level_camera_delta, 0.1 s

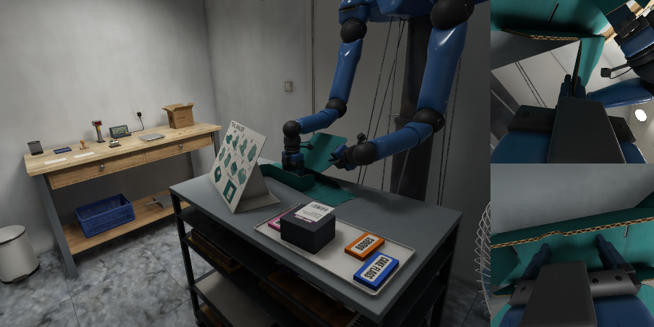R 172 485 1142, 0 100 0, -50 0 87, 89. L 331 391 1081, -19 38 90, -65 -74 18, 7. Base. Camera 500, -3 33 94, 100 9 0

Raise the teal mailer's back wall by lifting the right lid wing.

R502516502500498499501 L489518495500501499493
